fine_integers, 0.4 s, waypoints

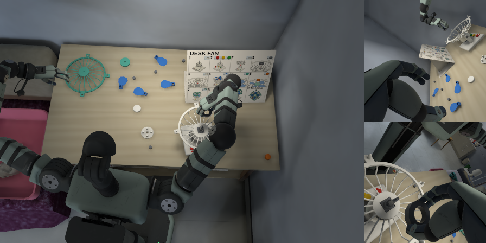R 480 -296 240, -1 0 -100, -57 82 0, 39, tips 12 13 105, 20 64 105, 5 65 105, -9 35 47. L 463 333 312, 14 -37 -92, -33 86 -39, 52, tips 12 -7 104, 20 -72 105, 5 -72 105, -8 -34 55. Base. Camera -117 -222 1580, 37 2 -93, 18 -98 5
48023,-29558,24015,9353,-29930,28,3908,1249,1274,10451,2001,6422,10511,518,6462,10534,-875,3535,4720,46269,33303,31222,-5504,29543,-6050,5219,1218,-698,10401,1966,-7175,10515,521,-7180,10487,-839,-3401,5500,0,0,0

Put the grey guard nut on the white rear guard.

48023,-29558,24015,9348,-29934,31,2471,1363,3092,10144,1889,5442,10427,514,5556,10321,-873,3538,4712,46269,33303,31222,-5488,29539,-6032,5226,1228,-723,10402,1963,-7104,10516,518,-7143,10490,-842,-3452,5356,1767,8612,-1715
